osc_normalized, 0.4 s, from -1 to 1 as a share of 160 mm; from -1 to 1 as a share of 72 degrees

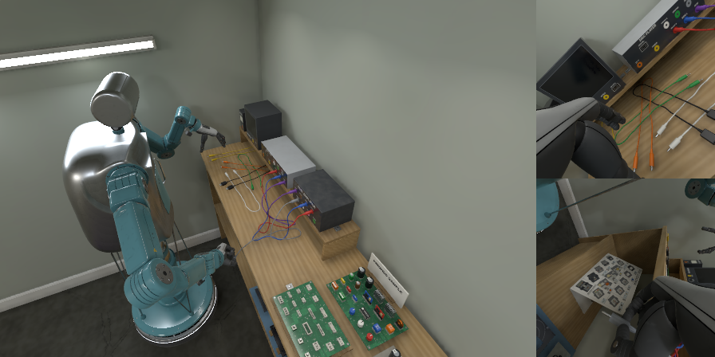R 341 -295 770, 64 -8 -76, 12 99 -1, 0, tips 18 36 106, 19 56 108, 7 44 63. L 415 240 986, 0 0 -100, -100 0 0, 96, tips 15 12 123, 21 -106 124, 4 -106 125. Base. Camera 219 -1002 1743, 29 73 -62, 92 -40 -4

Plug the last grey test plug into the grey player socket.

[0.012, 0.012, 0.105, 0.006, 0.075, 0.005, 1.00, 0.000, 0.000, 0.000, 0.000, 0.000, 0.000, 0.000, 0.000, 0.000, 0.000, 0.000, 0.000, 0.000, 0.000, 0.000, -1.00, 0.000, 0.000, 0.000, 0.000, 0.000, 0.000, 0.000, 0.000, 0.000, 0.000, 0.000, 0.000]
